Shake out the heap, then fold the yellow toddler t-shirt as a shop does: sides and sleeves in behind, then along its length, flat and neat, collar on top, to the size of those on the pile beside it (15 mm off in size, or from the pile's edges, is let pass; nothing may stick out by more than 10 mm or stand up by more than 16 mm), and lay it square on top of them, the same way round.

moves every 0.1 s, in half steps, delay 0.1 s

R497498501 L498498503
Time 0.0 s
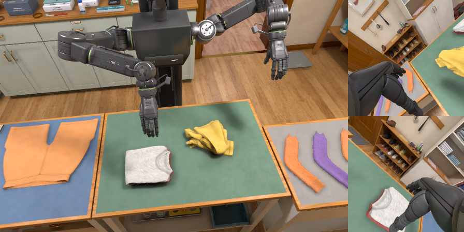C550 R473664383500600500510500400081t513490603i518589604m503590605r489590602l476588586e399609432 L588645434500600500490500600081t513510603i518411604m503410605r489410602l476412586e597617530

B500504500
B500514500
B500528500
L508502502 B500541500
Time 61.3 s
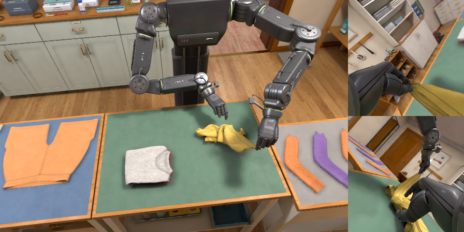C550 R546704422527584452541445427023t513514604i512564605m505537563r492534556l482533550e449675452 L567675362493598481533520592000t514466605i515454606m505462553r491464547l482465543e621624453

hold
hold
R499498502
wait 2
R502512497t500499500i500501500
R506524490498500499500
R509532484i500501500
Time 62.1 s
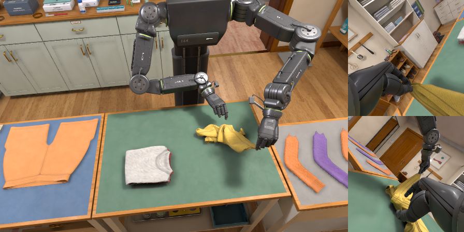C550 R547704422527584452541445427024t513514604i512564605m505537563r492534556l482533550e449675452 L567675362493598481533520592000t514466605i515454606m505462553r491464547l482465543e621624453

R511530481
R511526476497500498500
R513522473
R514516471497500498500
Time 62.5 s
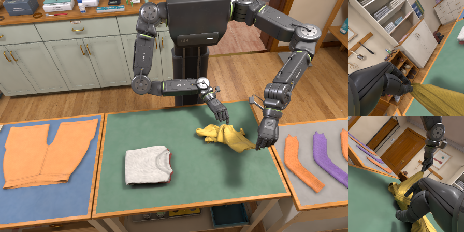C550 R549710418527583452541444428025t513514604i512565605m505537563r492534556l482533550e451676453 L567675362493598481533520592000t514466605i515454606m505462553r491464547l482465543e621624453

R515510469
R518504469e520492484
R516500468e519490483
R510498478e512492486
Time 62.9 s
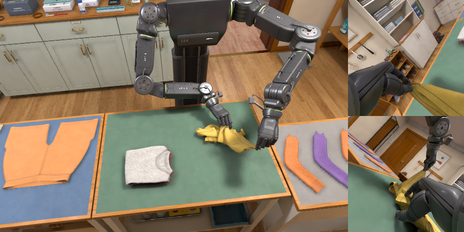C550 R552712413528582450540443428025t513514604i512565605m505537563r492534556l482533550e455676452 L567675362493598481533520592000t514466605i515454606m505462553r491464547l482465543e621624453

hold
hold
R499498502
hold
hold
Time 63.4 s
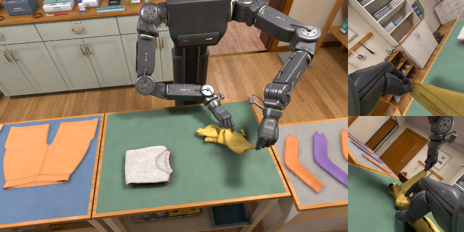C550 R553712410528582450541443428025t513514604i512565605m505537563r492534556l482533550e456675451 L567675362493598481533520592000t514466605i515454606m505462553r491464547l482465543e621624453

R500500500t500504500i500496500
R501500498t500505500i500495500
R502500497t500505500i500495500
R503502495t500504500i500495500
R505502496t500504500i500496500
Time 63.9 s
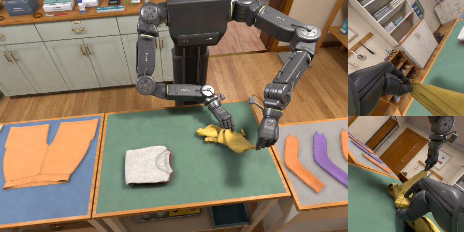C550 R554712409528582450541443428018t513518604i512561605m505537563r492534556l482533550e457675450 L567675362493598481533520592000t514466605i515454606m505462553r491464547l482465543e621624453

Rt500504500i500495500
R501500498t500504500i500495500
Rt500504500i500495500
Rt500504500i501495500
